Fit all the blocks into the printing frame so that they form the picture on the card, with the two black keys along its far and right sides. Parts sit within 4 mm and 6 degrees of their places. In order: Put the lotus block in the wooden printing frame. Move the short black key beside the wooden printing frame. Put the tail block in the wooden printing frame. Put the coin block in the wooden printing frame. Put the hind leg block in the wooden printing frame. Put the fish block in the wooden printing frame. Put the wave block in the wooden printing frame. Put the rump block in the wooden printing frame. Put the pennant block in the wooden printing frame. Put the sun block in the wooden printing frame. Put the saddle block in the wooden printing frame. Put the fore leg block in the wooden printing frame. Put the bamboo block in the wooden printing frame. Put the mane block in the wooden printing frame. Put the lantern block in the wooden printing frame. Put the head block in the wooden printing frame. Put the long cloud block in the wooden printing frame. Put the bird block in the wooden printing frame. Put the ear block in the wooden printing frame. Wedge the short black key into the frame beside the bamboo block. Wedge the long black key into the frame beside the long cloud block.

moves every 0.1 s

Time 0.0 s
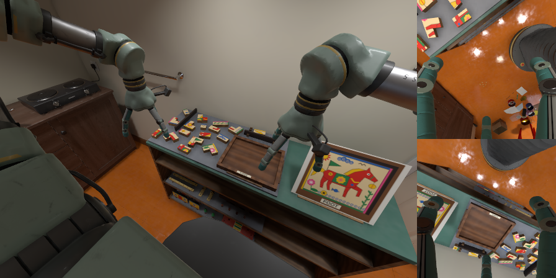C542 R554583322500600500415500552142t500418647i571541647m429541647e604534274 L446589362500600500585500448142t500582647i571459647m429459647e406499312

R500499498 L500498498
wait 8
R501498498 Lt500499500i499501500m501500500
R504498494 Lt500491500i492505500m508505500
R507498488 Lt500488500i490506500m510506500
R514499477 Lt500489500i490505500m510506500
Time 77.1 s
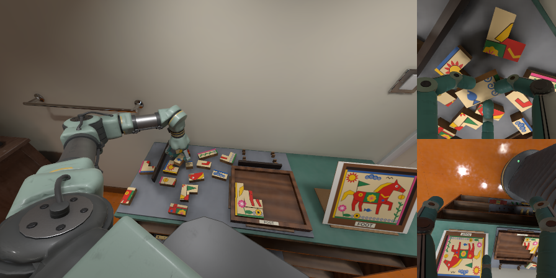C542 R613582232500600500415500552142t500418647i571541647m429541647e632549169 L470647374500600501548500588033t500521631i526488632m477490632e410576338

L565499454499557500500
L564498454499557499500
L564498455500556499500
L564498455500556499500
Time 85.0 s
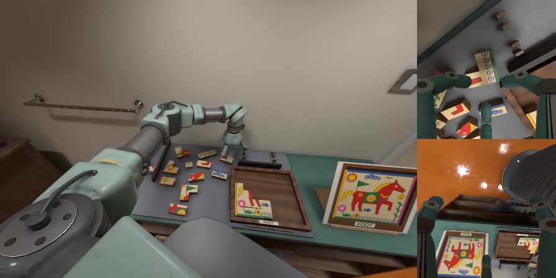C542 R613583231500600500415500552142t500418647i571541647m429541647e632550169 L528647382500600499599500484051t500533635i529483635m471483634e466574351

L502519498500493500500
L501523498500494500500
L501523498501496500500
L499520499
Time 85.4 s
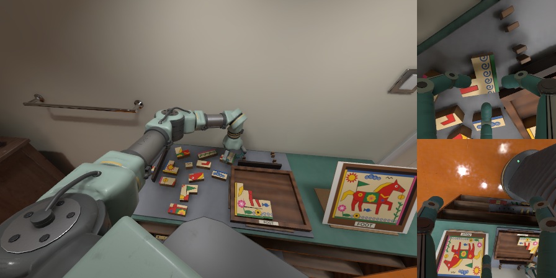C542 R613583231500600500415500552142t500418647i571541647m429541647e632549169 L529655381500600500600500491051t500533635i529483635m471483634e467578350

L499516499
L498511500500499500500
L499507499
hold
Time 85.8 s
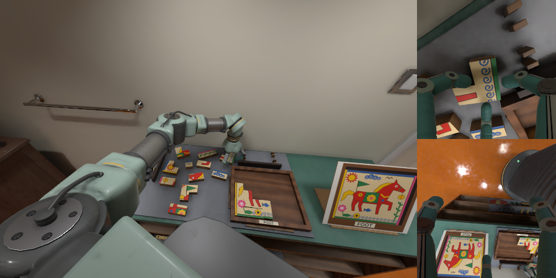C542 R613583231500600500415500552142t500418647i571541647m429541647e632550169 L529659381500600500600500492051t500533635i529483635m471483634e469581349

hold
hold
Lt500491498i493504498m507504498
Lt500488498i489506498m510506498
hold
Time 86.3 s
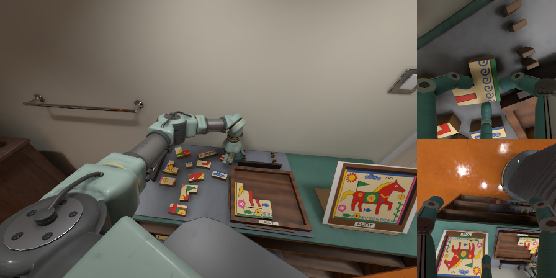C542 R613583231500600500415500552142t500418647i571541647m429541647e632550169 L529659381500600500600500492040t500527633i525486634m475486633e469581349

Lt500505501i498501499m501501499
Lt500504499i495503496m504503497
Lt500500497i492504494m507504495
Lt500498498
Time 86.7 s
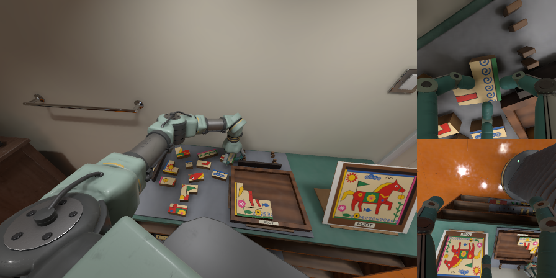C542 R613583231500600500415500552142t500418647i571541647m429541647e632550169 L529659381500600500600500492041t500529633i525487633m475488633e469581349

Lt500499499i493502496m507502497
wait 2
L499496500t500498500
L499492500t500498499i492503496m508503496
L499484500t500497499i491503496
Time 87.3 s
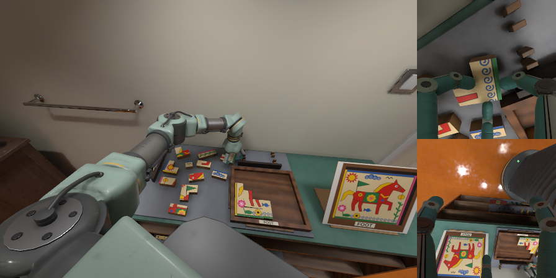C542 R613583231500600500415500552142t500418647i571541647m429541647e632549169 L529659381500600500600500492041t500530633i525487633m475488633e469581349

L498477499
L498473499
L499473498500501500500m509503496
L502477494500503500500
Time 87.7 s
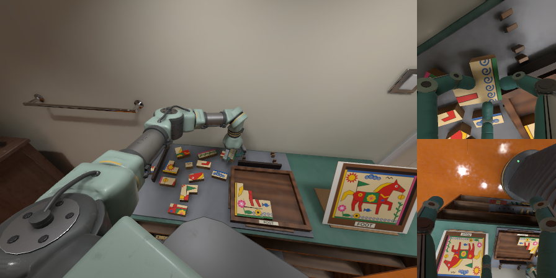C542 R613583231500600500415500552142t500418647i571541647m429541647e632550169 L529651381500600500600500491041t500530633i525488633m475488632e467576350

L506484486500507500500
L514491472500514500500e504500499
L522496459500521500500
L530498445499528500500
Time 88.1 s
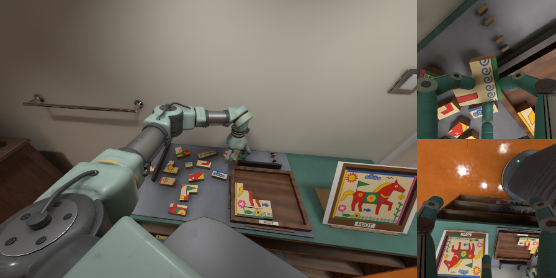C542 R613583231500600500415500552142t500418647i571541647m429541647e632549169 L533647374500600500597500478041t500530633i525487633m475488632e467575351

L535498437500533500500
L537498432500535500500
L537498430500536500500
L537498430499535500500
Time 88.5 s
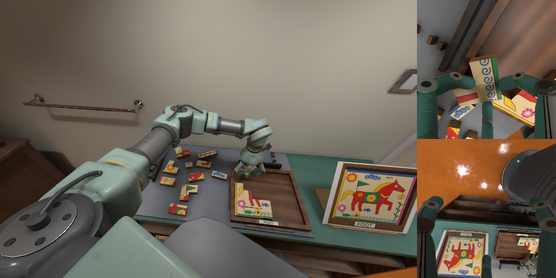C542 R613583231500600500415500552142t500418647i571541647m429541647e632549169 L546647351500600500581500441041t500530633i525487633m475488632e476574349

L537498431499536500500
L537498431499535499500
L537498432500535499500m509502496
L534498436500532499500e546503478
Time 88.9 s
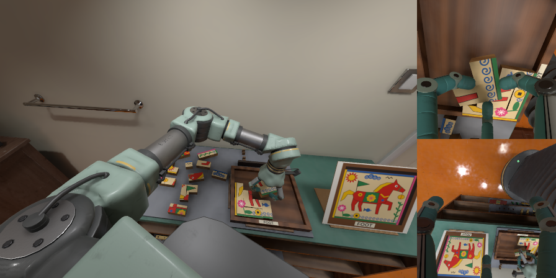C542 R613583232500600500415500552142t500418647i571541647m429541647e632549169 L559647328500600500549500413041t500530633i525487633m475488632e492573344

L530498444500529500500
L521499458499522500500
L514499472499515500500
L506499486
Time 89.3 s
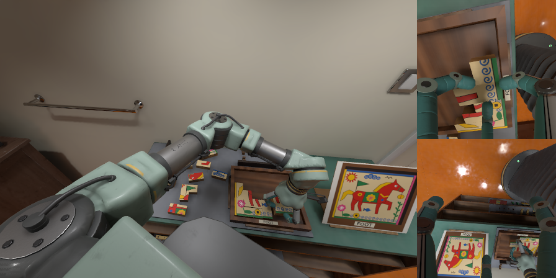C542 R613583232500600500415500552142t500418647i571541647m429541647e632549170 L568647312500600500522500402041t500530633i525487633m475488632e504574338

L502498494500503499500
L499498499
hold
hold
